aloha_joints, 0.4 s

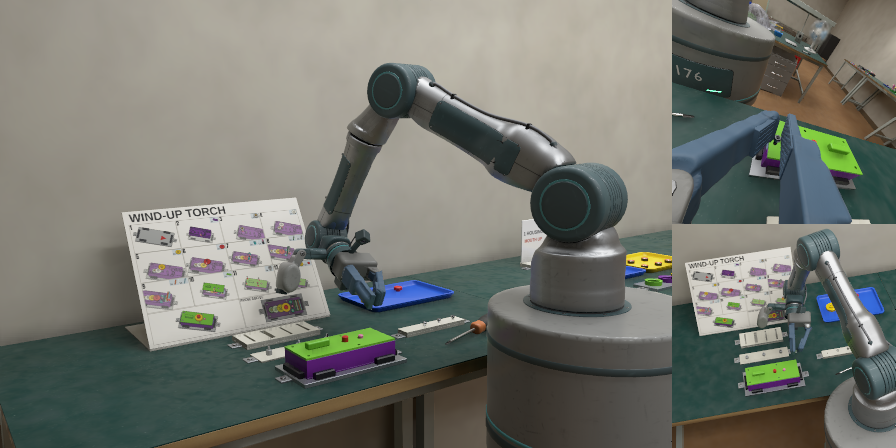R joints -9 56 96 25 95 4, 373 156 905, -90 29 -34, 26 96 13, 8. Torso joints 181. Base. Camera -553 1026 1245, 76 -64 -15, -65 -76 -2
[-0.149, 0.970, 1.682, 0.432, 1.663, 0.070, 0.09, 0.181, 0.000, 0.000, 0.000]

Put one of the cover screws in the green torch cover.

[-0.289, 0.998, 1.612, 0.629, 1.662, 0.160, 0.09, 0.181, 0.000, 0.000, 0.000]
